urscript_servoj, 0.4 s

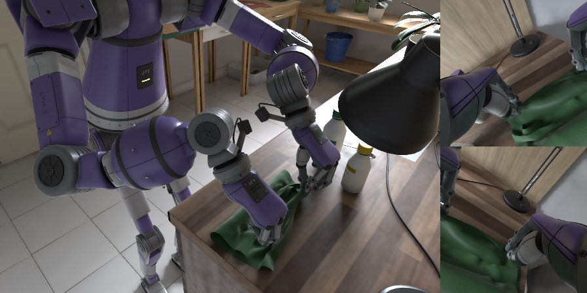R joints 54 23 -37 103 20 -85 40, 543 -100 220, 1 6 -100, 100 1 1, 0, tips 16 42 123, 25 52 125, 5 49 124, -10 41 60. L joints 77 32 -70 102 33 -78 68, 540 64 224, 0 -7 -100, -100 -2 0, 0, tips 15 -37 125, 24 -48 125, 6 -49 126, -10 -43 56. Torso joints 489. Base. Camera 730 -407 675, -56 58 -59, 71 70 0
servoj([0.9350, 0.4085, -0.6421, 1.8007, 0.3469, -1.4854, 0.6993]) # right
rq_move(255) # right
set_thumb([0.016, 0.042, 0.123]) # right
set_index([0.025, 0.052, 0.125]) # right
set_middle([0.005, 0.049, 0.124]) # right
set_ring([-0.010, 0.041, 0.060]) # right
servoj([1.3389, 0.5655, -1.2270, 1.7846, 0.5674, -1.3592, 1.1817]) # left
rq_move(255) # left
set_thumb([0.015, -0.037, 0.125]) # left
set_index([0.024, -0.048, 0.125]) # left
set_middle([0.006, -0.049, 0.126]) # left
set_ring([-0.010, -0.043, 0.056]) # left
set_torso([0.489])
set_base([0.000, 0.000, 0.0000])

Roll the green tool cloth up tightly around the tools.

servoj([0.9379, 0.4016, -0.6402, 1.7753, 0.3446, -1.4564, 0.6938]) # right
rq_move(182) # right
set_thumb([0.015, 0.025, 0.124]) # right
set_index([0.025, 0.068, 0.126]) # right
set_middle([0.006, 0.068, 0.125]) # right
set_ring([-0.010, 0.040, 0.066]) # right
rq_move(254) # left
set_thumb([0.016, -0.053, 0.120]) # left
set_index([0.022, -0.043, 0.123]) # left
set_middle([0.006, -0.042, 0.122]) # left
set_base([0.000, 0.000, -0.0003])
